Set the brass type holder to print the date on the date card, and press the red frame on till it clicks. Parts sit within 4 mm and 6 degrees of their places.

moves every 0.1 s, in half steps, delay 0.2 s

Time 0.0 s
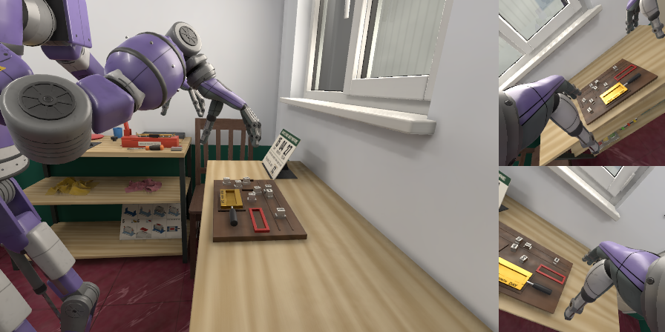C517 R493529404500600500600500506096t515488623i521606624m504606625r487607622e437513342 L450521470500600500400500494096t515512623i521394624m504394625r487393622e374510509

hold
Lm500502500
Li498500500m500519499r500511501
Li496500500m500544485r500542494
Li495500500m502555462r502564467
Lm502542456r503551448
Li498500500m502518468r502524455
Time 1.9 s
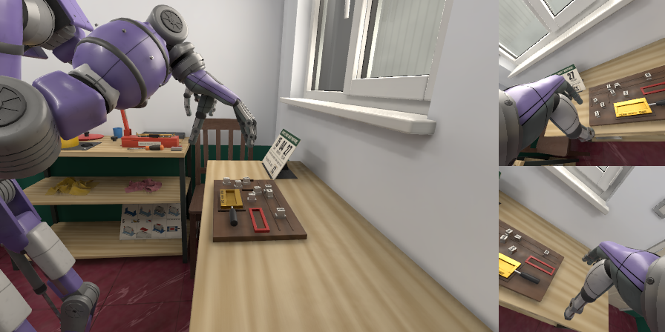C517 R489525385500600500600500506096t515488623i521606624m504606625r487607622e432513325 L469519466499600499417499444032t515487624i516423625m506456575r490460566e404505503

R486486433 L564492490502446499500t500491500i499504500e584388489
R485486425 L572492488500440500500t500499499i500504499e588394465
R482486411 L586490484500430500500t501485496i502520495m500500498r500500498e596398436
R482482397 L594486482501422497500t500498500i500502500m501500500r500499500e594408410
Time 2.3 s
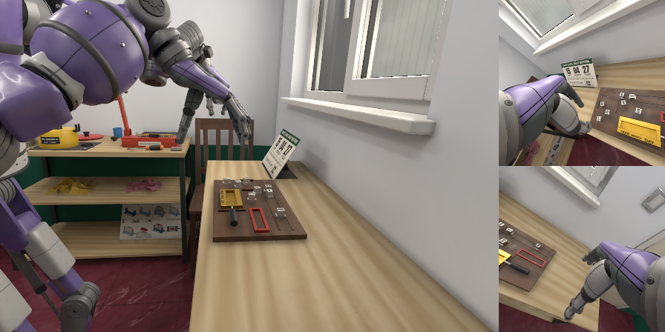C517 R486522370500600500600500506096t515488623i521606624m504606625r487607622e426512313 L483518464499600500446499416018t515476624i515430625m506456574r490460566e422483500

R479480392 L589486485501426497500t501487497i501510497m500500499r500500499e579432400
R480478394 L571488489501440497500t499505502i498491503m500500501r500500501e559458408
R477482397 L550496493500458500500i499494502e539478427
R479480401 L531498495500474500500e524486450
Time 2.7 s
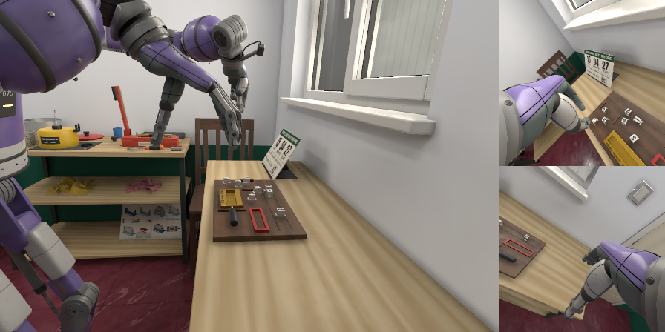C517 R482518348500600500600500506096t515488623i521606624m504606625r487607622e415507297 L500515461499600500494500400004t516467622i516440623m506456574r490460565e439468481

R483480412 L514498497
R486486428
R490490449
R495494467
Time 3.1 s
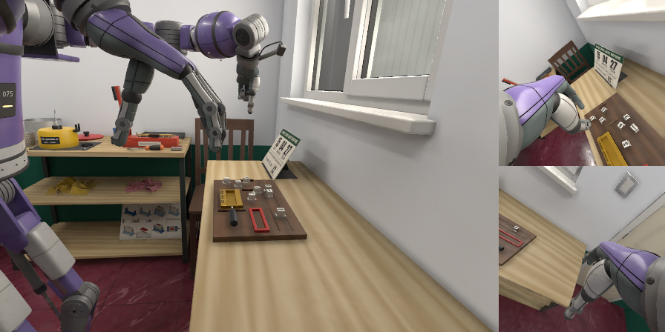C517 R478515330500600500600500506096t515488623i521606624m504606625r487607622e402500284 L505514460499600500506500400015t515474624i515433626m506456574r490460566e442466474

R497498486
hold
hold
hold
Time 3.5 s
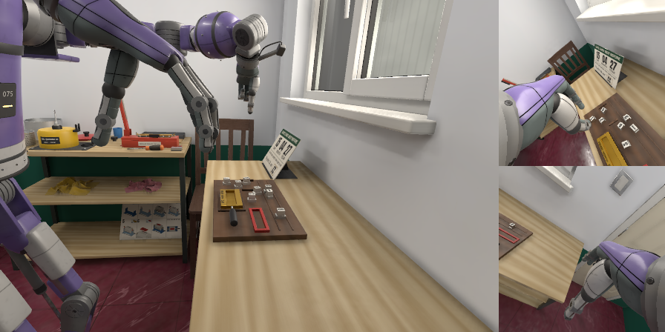C517 R477514325500600500600500506096t515488623i521606624m504606625r487607622e399498282 L505515460499600500505500400015t515475624i515433626m506456574r490460566e442466474

R500510500 L500510500
R500522500499500503500e501512497 L500524500e505522506
R500534500e505524493 L500536500501500502500e511534512
R500544500e506536490 L498546501e515540517
R500544500500500500500e502538490 L500544500e513536518
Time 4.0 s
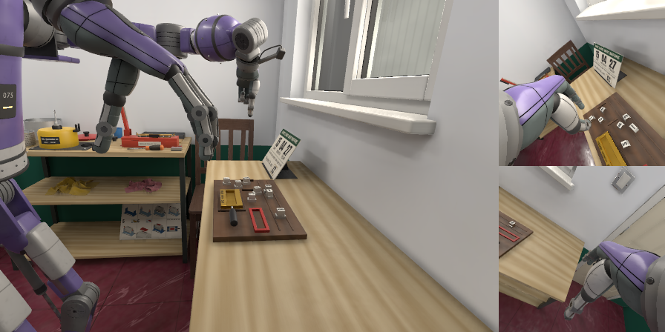C517 R477519325498600500600502506096t515488623i521606624m504606625r487607622e399501281 L504520460499600500505500400015t515475624i515433626m506456574r490460566e443470475

R500550500e498540492 L500550500e512536514
R500550500e498540492 L500550500e511536512
R500544500e501538493 L500542500e510536511
R500540500e502538495 L500538500e509536509
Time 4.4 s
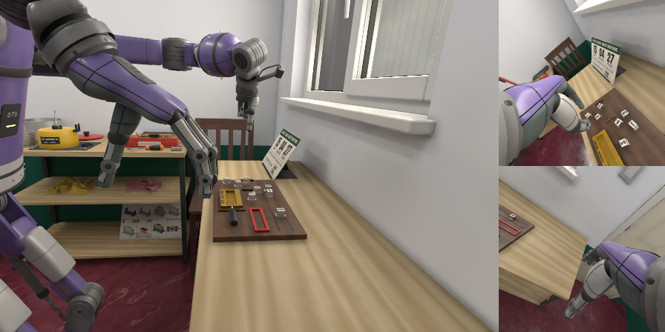C517 R477529325498600500600502506096t515488623i521606624m504606625r487607622e399509280 L504531460499600500505500400015t515475624i515433626m506456574r490460566e446478478

R500536500e502536495 L500536500e506534508
R500536500e500534496 L500536500e506534508
R500536500e500532496 L500536500e505534506
R500532500e500530496 L500532500e505530506
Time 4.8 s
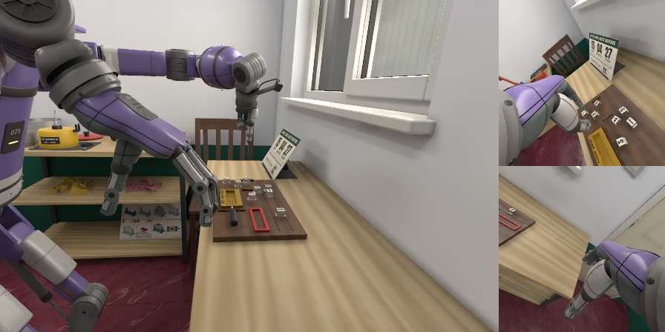C517 R477538325498600500600502506096t515488623i521606624m504606625r487607622e400517279 L504539460499600500505500400015t515475624i515433626m506456574r490460566e447486480

R500534500e500532496 L500534500e505532506
R500536500e500534496 L500534500e504534504
R500536500e500532496 L500536500e504534504
R502536499e498532496 L500536500e504534504
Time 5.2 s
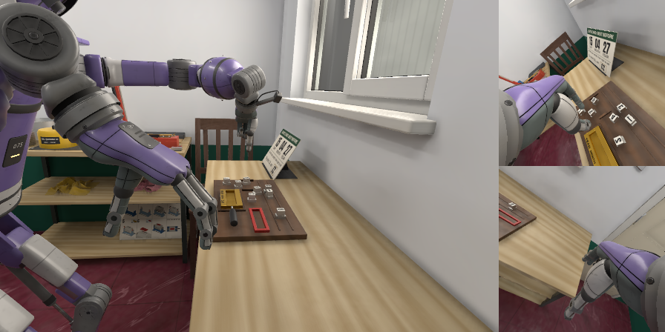C517 R477545325498600500600502506096t515488623i521606624m504606625r487607622e400524278 L504546460499600500505500400015t515475624i515433626m506456574r490460566e448493481

R500538500501500497500e496532497 L500538500e503534505
R500538500e498534496 L500536500e503536505
R500542500e498536496 L500540500e503540505
R500542500e501536497 L500540500499500498500e503540505
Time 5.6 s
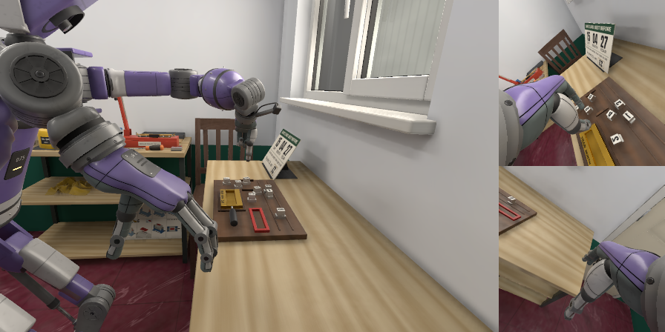C517 R477553325499600500600501506096t515488623i521606624m504606625r487607622e399530277 L504554460499600500505500400015t515475624i515433626m506456574r490460566e449500482

R500542500e501536497 L503542501e503540505
R500540500e501534497 L500540500e504540504
R500536500e501532497 L500534500e504536504
R500526500e503526496 L500526500e504530504
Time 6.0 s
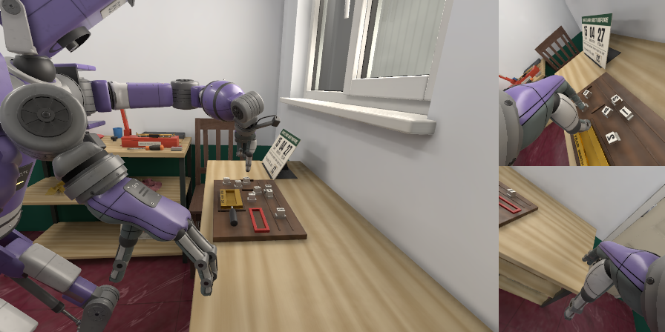C517 R477561325499600500600501506096t515488623i521606624m504606625r487607622e399538276 L504562460500600500505500400015t515475624i515433626m506456574r490460566e450509483

R500516500e500514496 L500516500
L500504500
hold
hold
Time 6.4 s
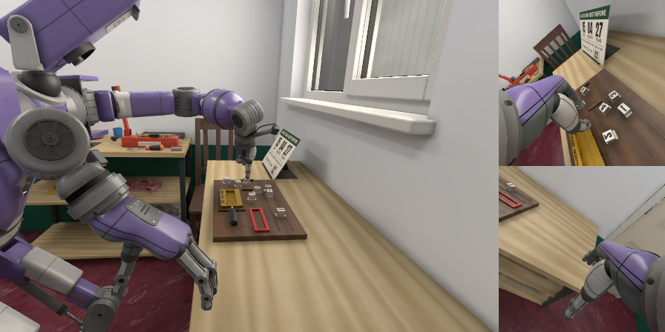C517 R477565325500600500600500506096t515488623i521606624m504606625r487607622e400541276 L504566460500600500505500400015t515475624i515433626m506456574r490460566e450513484

R500502500
hold
L504504498500498500500
L514508497500496500500
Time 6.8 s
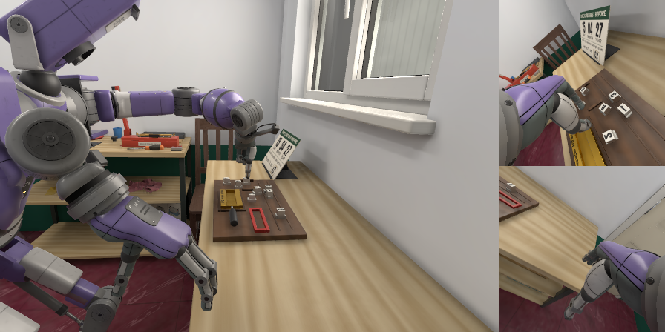C517 R477565325500600500600500506096t515488623i521606624m504606625r487607622e400541276 L504566460500600500505500400015t515475624i515433626m506456574r490460566e450513484

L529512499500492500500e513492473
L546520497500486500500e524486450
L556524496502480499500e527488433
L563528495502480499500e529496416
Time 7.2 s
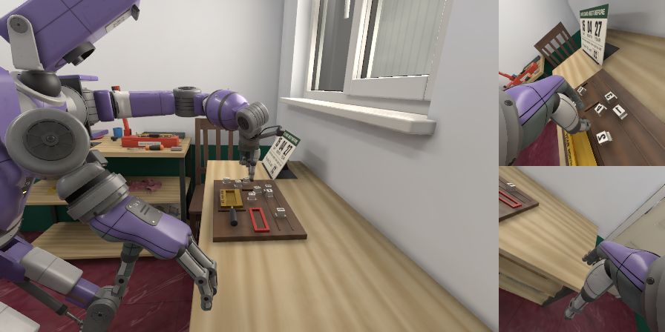C517 R477565325499600500600501506096t515488623i521606624m504606625r487607622e400541276 L510568460499600500512500401015t515475624i515433626m506456574r490460566e453512478

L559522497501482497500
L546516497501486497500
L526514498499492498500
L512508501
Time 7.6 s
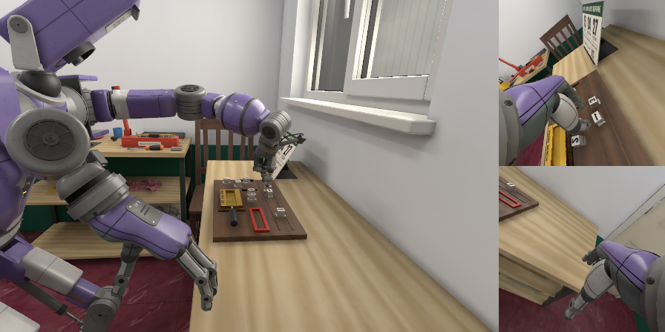C517 R477565325499600500600501506096t515488623i521606624m504606625r487607622e400541276 L522573459500600500525500403015t515475624i515433626m506456574r490460566e459513461

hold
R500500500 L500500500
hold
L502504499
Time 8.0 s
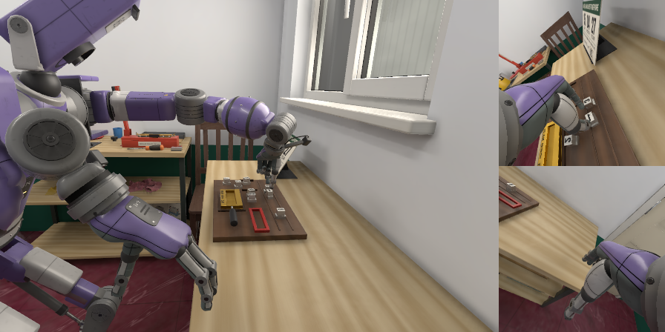C517 R477565325499600500600501506096t515488623i521606624m504606625r487607622e400541276 L523574459500600500526500403015t515475624i515433626m506456574r490460566e459515459

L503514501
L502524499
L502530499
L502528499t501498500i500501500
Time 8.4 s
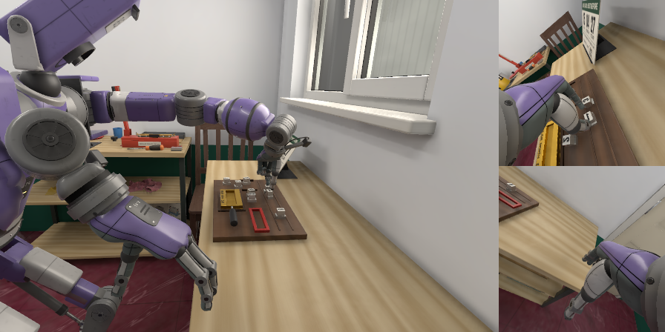C517 R477565325499600500600501506096t515488623i521606624m504606625r487607622e400541276 L523576459500600500526500403015t515475624i515433626m506456574r490460566e460516458

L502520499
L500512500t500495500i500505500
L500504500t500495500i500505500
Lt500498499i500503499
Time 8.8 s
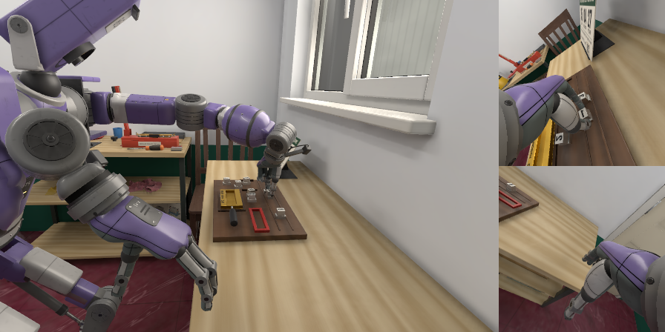C517 R477565325499600500600501506096t515488623i521606624m504606625r487607622e400541276 L524581459500600500526500403012t515472624i515434626m506456574r490460566e460519457

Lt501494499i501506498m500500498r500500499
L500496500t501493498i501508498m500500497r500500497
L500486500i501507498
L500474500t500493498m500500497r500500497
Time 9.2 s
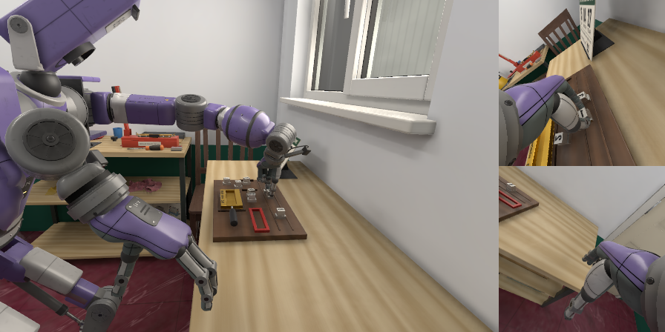C517 R477565325499600500600501506096t515488623i521606624m504606625r487607622e400541276 L524580459500600500526500403008t515470624i516438625m506456573r490460565e460519457

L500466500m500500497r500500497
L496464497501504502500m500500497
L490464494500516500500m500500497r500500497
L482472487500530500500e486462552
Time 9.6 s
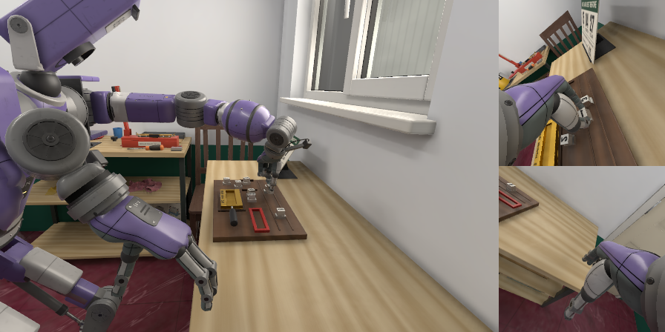C517 R477565325499600500600501506096t515488623i521606624m504606625r487607622e400541276 L524574458500600500525500403007t515470624i516438625m506456569r490460561e460516459

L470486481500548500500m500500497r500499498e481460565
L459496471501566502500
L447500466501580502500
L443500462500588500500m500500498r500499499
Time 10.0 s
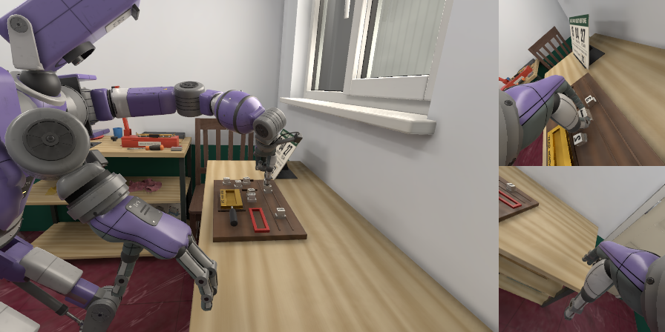C517 R477565325499600500600501506096t515488623i521606624m504606625r487607622e400541276 L518570455500600501492501400007t515469624i516438625m507456566r490459559e456508472

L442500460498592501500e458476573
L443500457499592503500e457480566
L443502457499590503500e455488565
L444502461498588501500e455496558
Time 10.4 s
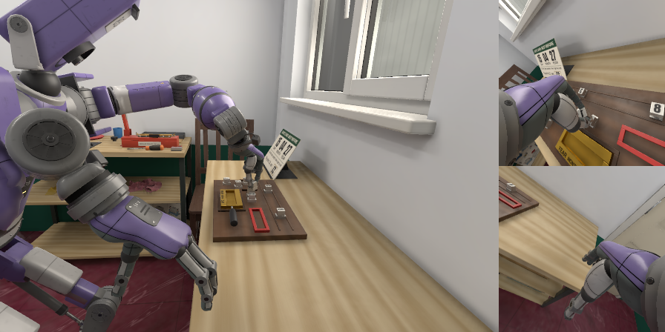C517 R477565325499600500600501506096t515488623i521606624m504606625r487607622e399541276 L506570446501600501433501426007t515469624i516438625m507456564r490458558e447503487

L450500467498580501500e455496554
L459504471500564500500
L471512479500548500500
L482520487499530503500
